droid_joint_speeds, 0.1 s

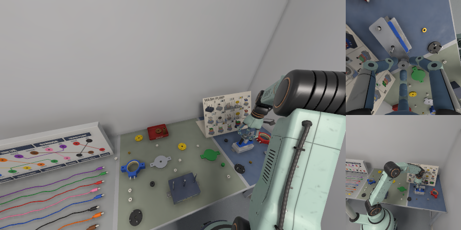R joints 47 29 92 6 55 -168, 353 -388 157, -1 0 -100, -46 89 1, 29, tips 0 -22 146, 19 11 146, -20 11 147. Torso joints 289. Base. Camera 52 183 700, 73 -24 -64, -32 -95 0

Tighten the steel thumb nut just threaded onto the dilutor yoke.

[0.00, 0.00, 0.00, 0.00, 0.00, 0.04, 0.85, 0.000, 0.021, 0.000, -0.020, -0.011, 0.000, 0.020, -0.011, 0.000, 0.000, 0.000, 0.000, 0.00]
